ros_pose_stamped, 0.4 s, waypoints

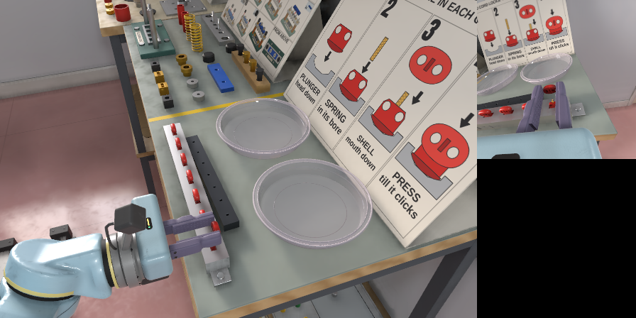R 549 -66 60, 100 1 -2, 1 -100 -2, 21. Base. Camera 499 -358 445, 22 72 -66, 95 -31 -2
pose: {position: {x: 0.5492, y: -0.0658, z: 0.0599}, orientation: {x: -0.714, y: 0.003, z: -0.700, w: 0.009}}
gripper: {position: 0.0208}
base: {forward: 0.0000, left: 0.0000, turn_left: 0.000}

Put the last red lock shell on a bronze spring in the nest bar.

pose: {position: {x: 0.5425, y: -0.0648, z: 0.0519}, orientation: {x: -0.670, y: -0.006, z: -0.742, w: -0.001}}
gripper: {position: 0.0172}
base: {forward: 0.0000, left: -0.0002, turn_left: 0.000}
